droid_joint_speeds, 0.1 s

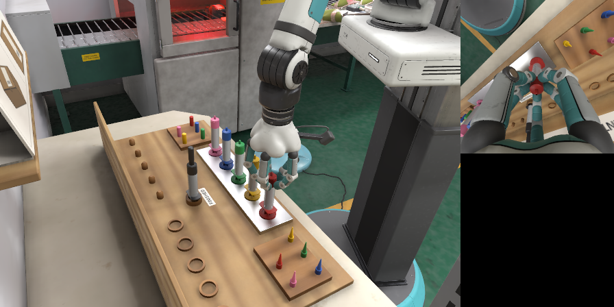R joints -41 40 114 0 26 19, 418 309 125, 0 0 -100, 93 37 0, 19, tips 0 -18 145, 16 -6 145, 10 14 146, -11 14 145, -18 -5 145. Torso joints 788. Base. Camera 554 879 588, -7 -82 -56, -100 8 1

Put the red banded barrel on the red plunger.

[0.00, 0.00, 0.00, 0.00, -0.01, -0.01, 0.88, 0.000, -0.010, -0.006, 0.000, 0.000, 0.000, 0.000, 0.000, 0.000, 0.000, 0.016, -0.006, 0.000, 0.000, 0.000, 0.002, 0.000, 0.000, 0.00]
